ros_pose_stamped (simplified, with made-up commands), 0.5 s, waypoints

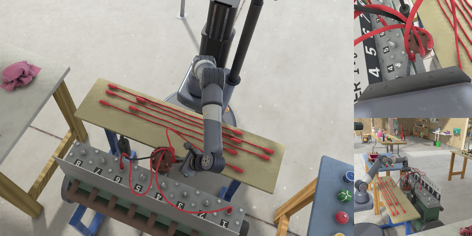R 607 71 147, -6 -65 -76, -99 10 -1, 16. Base. Camera 1100 217 1419, -47 -15 -87, -37 93 4
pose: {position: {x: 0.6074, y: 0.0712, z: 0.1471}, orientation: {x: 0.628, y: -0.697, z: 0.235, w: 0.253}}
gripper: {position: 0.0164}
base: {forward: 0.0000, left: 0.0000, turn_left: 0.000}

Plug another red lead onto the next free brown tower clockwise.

pose: {position: {x: 0.6118, y: 0.0387, z: 0.1423}, orientation: {x: 0.605, y: -0.717, z: 0.223, w: 0.264}}
gripper: {position: 0.0000}
base: {forward: -0.0001, left: 0.0001, turn_left: 0.000}
